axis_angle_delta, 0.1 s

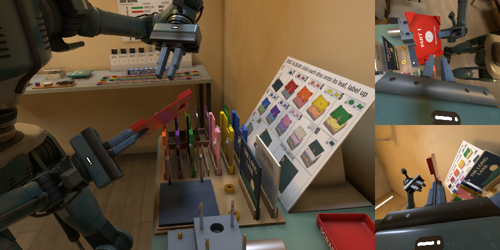R 356 15 202, 71 57 41, 63 -24 -74, 0. L 368 147 288, -8 -68 -73, -100 6 6, 18. Base. Camera 603 -434 421, -28 88 -39, 96 29 -5

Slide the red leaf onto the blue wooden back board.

right position: 1.5 -0.5 -1.6; rotation: 0.44 0.88 -0.19 21.3; gripper: 0.0
left position: 0.8 -0.3 -1.0; rotation: 0.84 0.02 0.54 9.4
base: 0.0 0.0 0.0
